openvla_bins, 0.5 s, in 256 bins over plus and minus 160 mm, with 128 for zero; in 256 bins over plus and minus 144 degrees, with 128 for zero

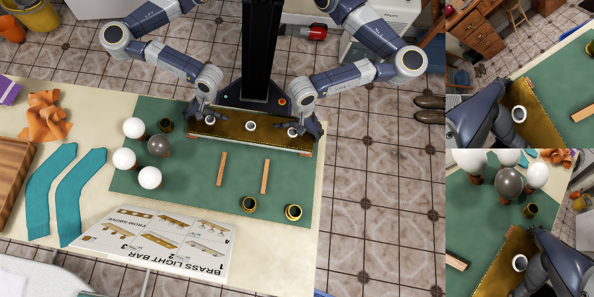R -53 -100 1053, 43 44 79, -87 -1 49, 96, tips 15 -36 107, 21 130 107, 4 131 108, -12 131 105, -31 124 84. L 252 -51 1017, -37 32 87, -92 -28 -28, 96, tips 15 36 106, 21 -129 107, 4 -130 108, -13 -130 105, -31 -124 84. Base. Camera 1895, -6 -33 -94

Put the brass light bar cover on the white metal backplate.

130 134 145 128 128 128 255 128 128 128 128 128 128 128 128 128 128 128 128 128 128 128 129 134 146 128 128 128 255 128 128 128 128 128 128 128 128 128 128 127 128 128 128 128 128 128 128
